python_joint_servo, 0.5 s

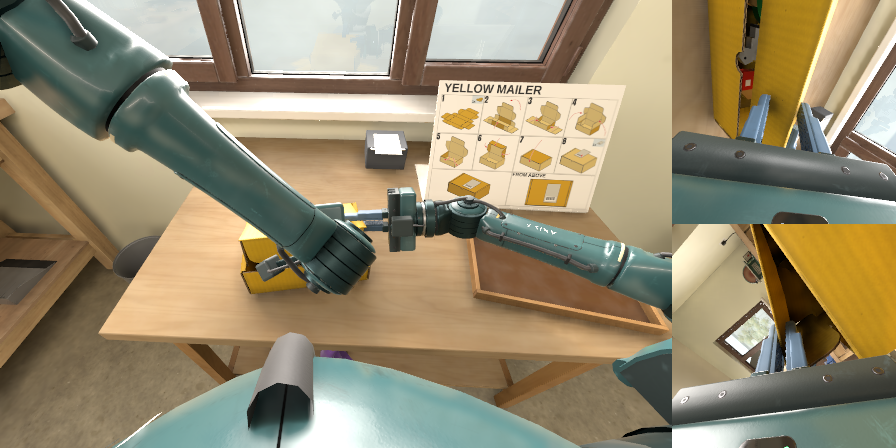R joints 44 55 -65 100 -27 35 -160, 468 -88 883, 22 97 -14, -44 -3 -90, 7. L joints 120 -8 -126 116 -122 70 46, 431 -35 890, 74 1 -68, 68 1 74, 34. Torso joints 328. Base. Head -8 46. Camera 109 -11 1256, 69 -10 -72, -14 -99 0
right.servo_j([0.771, 0.956, -1.138, 1.746, -0.475, 0.610, -2.797])
right.gripper.move(0.007)
left.servo_j([2.093, -0.139, -2.201, 2.023, -2.125, 1.227, 0.795])
left.gripper.move(0.034)
torso.move(0.328)
base.move(0.000, 0.000, 0.000)
head.move(-0.140, 0.805)

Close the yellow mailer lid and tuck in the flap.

right.servo_j([0.623, 0.916, -0.996, 1.730, -0.520, 0.649, -2.928])
right.gripper.move(0.000)
left.servo_j([2.052, -0.105, -2.193, 1.997, -2.056, 1.164, 0.718])
